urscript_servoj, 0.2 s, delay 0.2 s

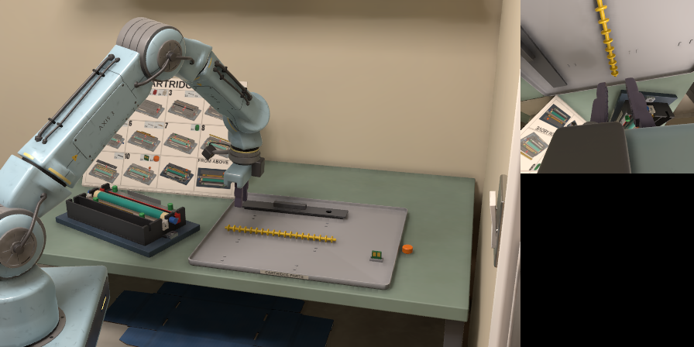R joints -41 47 8 86 -18 57 52, 455 429 870, -6 3 -100, -33 -95 -1, 24. Torso joints 491. Base. Camera 447 -1078 1529, 3 93 -37, 100 -4 -2
servoj([-0.7175, 0.8210, 0.1417, 1.4941, -0.3102, 0.9946, 0.9126])
rq_move(169)
set_torso([0.491])
set_base([0.000, 0.000, 0.0000])

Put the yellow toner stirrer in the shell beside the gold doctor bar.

servoj([-0.7512, 0.8489, 0.0953, 1.4946, -0.3415, 0.9287, 0.9589])
set_base([0.000, 0.000, 0.0001])
